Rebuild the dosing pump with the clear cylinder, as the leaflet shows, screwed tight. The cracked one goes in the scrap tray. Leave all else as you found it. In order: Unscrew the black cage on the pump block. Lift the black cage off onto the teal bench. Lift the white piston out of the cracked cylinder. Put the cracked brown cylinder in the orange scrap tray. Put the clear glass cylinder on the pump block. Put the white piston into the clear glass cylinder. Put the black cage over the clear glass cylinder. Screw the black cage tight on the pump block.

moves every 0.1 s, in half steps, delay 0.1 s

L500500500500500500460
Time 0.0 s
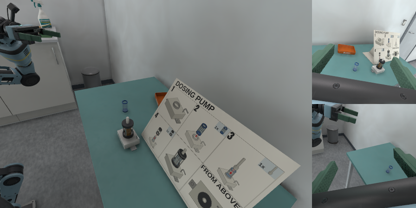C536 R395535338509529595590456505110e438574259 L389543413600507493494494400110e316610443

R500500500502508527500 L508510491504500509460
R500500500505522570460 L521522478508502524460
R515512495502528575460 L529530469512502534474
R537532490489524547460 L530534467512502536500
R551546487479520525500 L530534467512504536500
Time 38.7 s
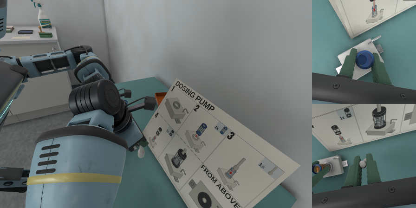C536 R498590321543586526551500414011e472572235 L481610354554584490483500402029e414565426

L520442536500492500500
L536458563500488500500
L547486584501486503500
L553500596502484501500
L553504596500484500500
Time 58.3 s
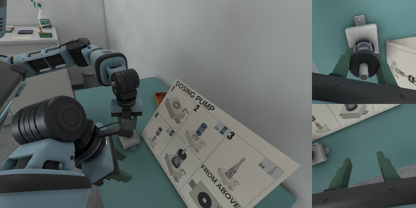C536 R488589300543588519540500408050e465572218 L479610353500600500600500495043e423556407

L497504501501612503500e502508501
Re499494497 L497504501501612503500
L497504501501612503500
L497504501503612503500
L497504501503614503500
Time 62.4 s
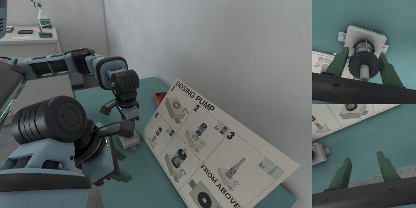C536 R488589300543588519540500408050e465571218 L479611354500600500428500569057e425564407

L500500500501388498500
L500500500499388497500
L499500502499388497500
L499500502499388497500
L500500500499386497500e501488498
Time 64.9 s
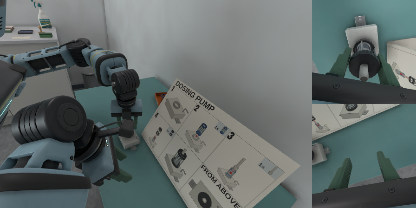C536 R488589300543588519540500408050e465571217 L479610354500600500599500516044e423555407

L498500499500500500490
L498500499500500500490
L498500499500526500490
L498500499502570501500
L498500499502602501500
L498500499501612503500
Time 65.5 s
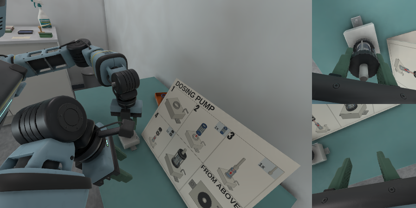C536 R488589300543588519540500408050e465571217 L479610354500600500599500483043e423557407

L498500499501614503500
L498500499501614503500
L498500499501614503500
L496500499503614503500
L496500500503612503500
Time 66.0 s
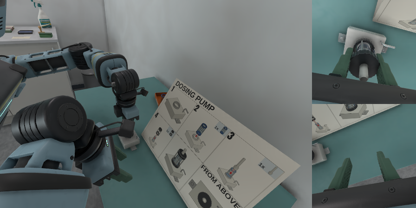C536 R488589300543588519540500408050e465571217 L479610354501600499534499406043e424560408

L496500500503612503500
L497500501503614503500
L497500501504614501500
L497500501504614501500
L497500501504614501500
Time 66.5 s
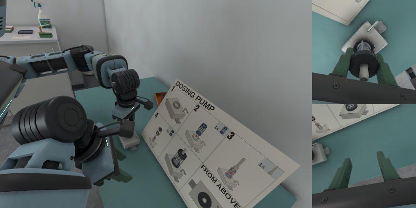C536 R488589300543588519540500408050e465571217 L479610354500600499436499423043e424562408

L497500501504612501500
L497500501504612501500
L497500501502614501500
L498500499502614501500
L498500499502612501500
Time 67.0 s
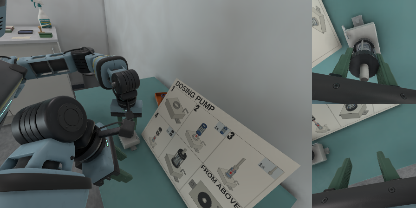C536 R488589300543588519540500408050e465571217 L479610354500600499402500517043e424564408

L498500499502612501500
L497500501502614501500
L497500501504614501500
L498500499504612501500
L498500499504612501500
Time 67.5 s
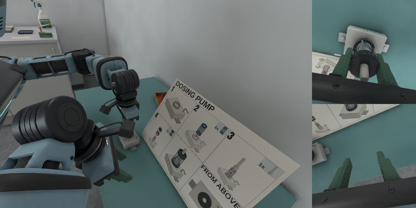C536 R488589300543588519540500408050e465571217 L479611354501600499465501594043e424566408

L498500499504614501500
L498500499504614501500
L498500499504588501500
L498500499504544501500
hold
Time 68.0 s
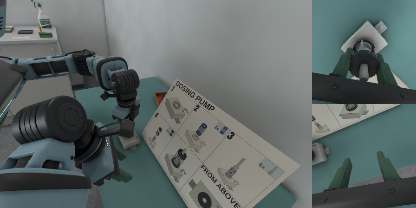C536 R488589300543588519540500408050e465571217 L479611354500600499553501585043e425567408

hold
L498500499502500501514
hold
hold
L500500500503498499500
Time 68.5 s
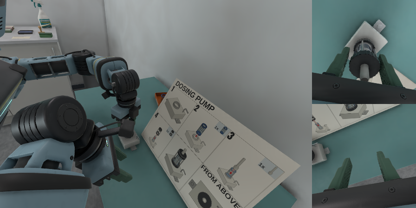C536 R488589300543588519540500408050e465571217 L478611354500600499555501584057e425567407

L500500500503490499500
L500500500500454500500
L500500500498412499500e499492502
L500500500499392497500
L500500500501388498500
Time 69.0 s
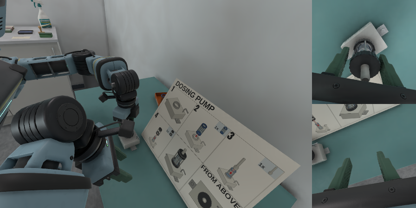C536 R488589300543588519540500408050e465571218 L478611354500600500514500599057e425565408

L500498500498386499500
L500500500498386499500
L501500503501388498500
L500500500501388498500e497492501
L500500500499386497500
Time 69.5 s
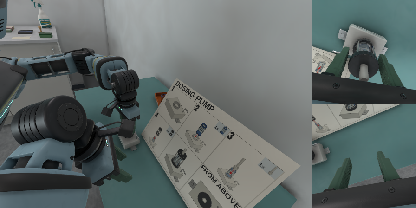C536 R488589300543588519540500408050e465571218 L479611354500600500421500562057e425564407

L500500500499386497500
L500500500498388499500
L500500500498388499500e497488501
L500500500501388498500
L500500500501386498500
